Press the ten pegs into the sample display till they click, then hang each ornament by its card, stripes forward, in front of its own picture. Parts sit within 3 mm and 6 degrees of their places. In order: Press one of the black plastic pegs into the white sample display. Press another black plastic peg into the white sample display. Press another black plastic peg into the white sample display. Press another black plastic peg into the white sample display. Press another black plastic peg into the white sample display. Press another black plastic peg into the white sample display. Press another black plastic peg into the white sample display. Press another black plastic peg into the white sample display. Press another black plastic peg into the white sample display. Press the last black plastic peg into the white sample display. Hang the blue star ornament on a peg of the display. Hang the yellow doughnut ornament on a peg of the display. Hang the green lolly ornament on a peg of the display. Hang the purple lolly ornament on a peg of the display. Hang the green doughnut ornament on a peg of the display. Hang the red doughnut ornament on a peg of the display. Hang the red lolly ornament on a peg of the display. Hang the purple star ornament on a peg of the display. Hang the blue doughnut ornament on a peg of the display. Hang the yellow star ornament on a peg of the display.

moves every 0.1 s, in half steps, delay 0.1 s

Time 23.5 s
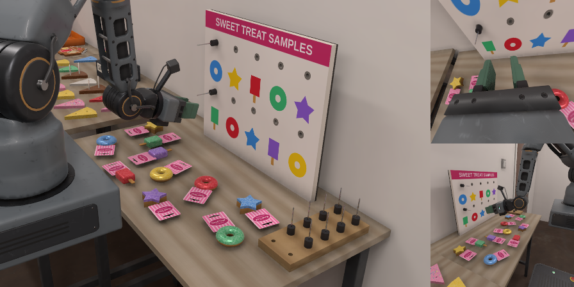C525 R486602515569538562565504424031e445500466

R548502405474506528500
R552502406474508528500
R555500408474508528500
R558500408474508528500
R558502411474506525500
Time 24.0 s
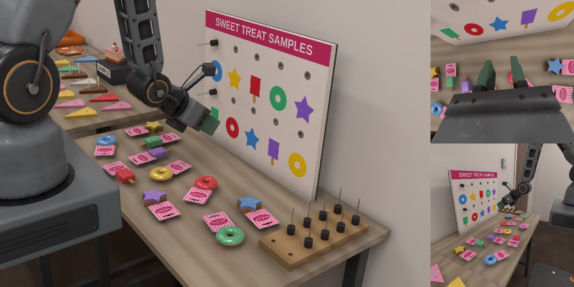C525 R500602490558567546560503420031e454488447

R559502413474506525500
R560502418473506527500
R563502417473506527500
R562506419473504527500
R562506419474502528500
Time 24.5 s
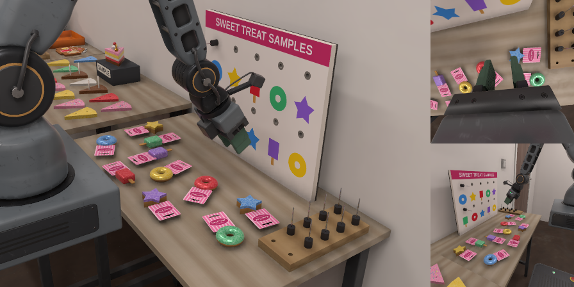C525 R516603467541588525556497417031e461485433

R564508416477502531500
R566512414482500532500
R566520417483500533500
R561526426483500530500
R552532437484500526500
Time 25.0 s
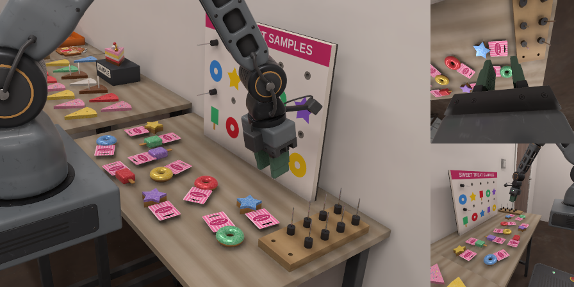C525 R532607445514599508557499418031e474492425

R540534448487500523500
R526530465489500517500
R515522481491500511500
R506512492
hold
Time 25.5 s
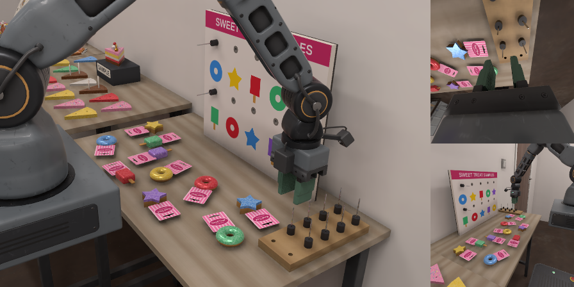C525 R539613436499600500557500418031e483501423

hold
hold
hold
R502514501
R502530501
R499554502
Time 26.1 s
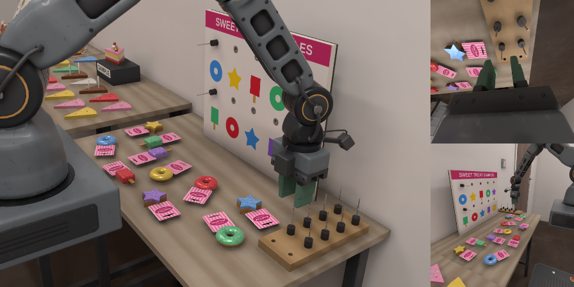C525 R539616436500600500557500418031e485503424

R499570502
R500568500
R500558500
R500538500
R498520499
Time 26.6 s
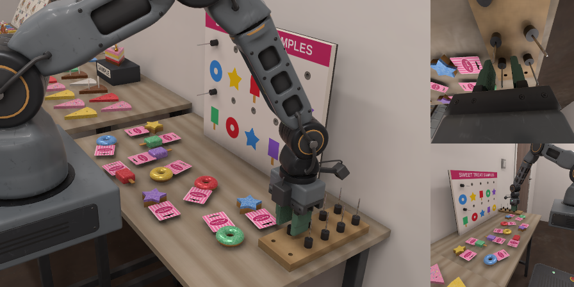C525 R539632437500600500557500418031e491513425

hold
hold
hold
R500500500500500500468
hold
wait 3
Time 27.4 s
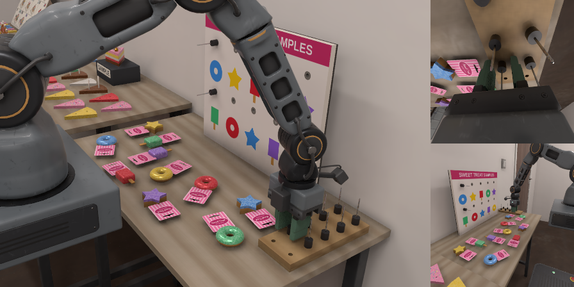C525 R539633436500600500557500418028e491514425

hold
hold
hold
R500496500
R500492500
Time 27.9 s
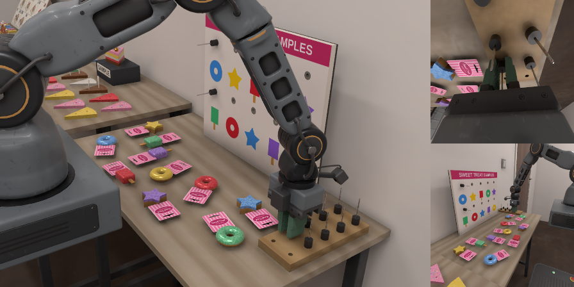C525 R539633436500600500557500418014e491514425

R500480503501500498500
R496466507502500494500
R492450516506500487500
R486438530510500482500
R478432542512500476500
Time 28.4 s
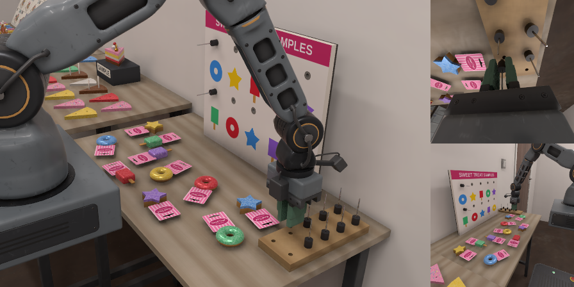C525 R538624439507600503557498418014e485504426

R471430557514500470500
R465434567515502466500
R463442570517502467500
R461446572518502468500
R462448575521500468500
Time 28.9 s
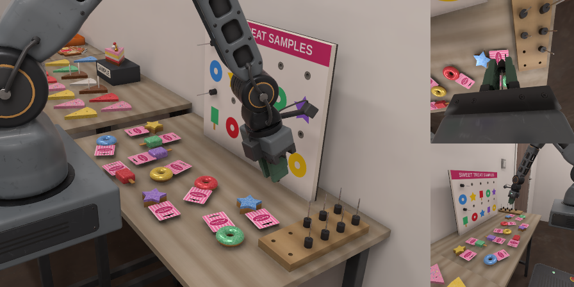C525 R529607455535593516555494417014e468489430

R461450579524498468500
R460452583527496470500
R459454581529496472500
R459454581529494472500
R458452582527494470500
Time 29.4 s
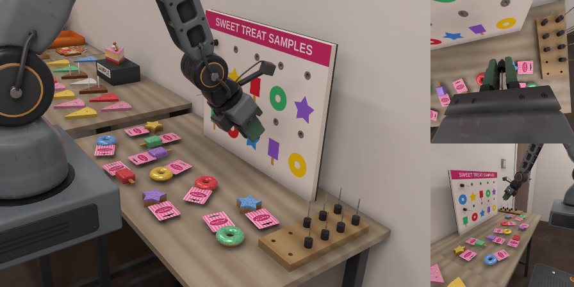C525 R519594476558573536555497417014e456483435

R460452583527492470500
R460454583527492470500
R461456585527494470500
R463456586525494469500
R464454587525494469500
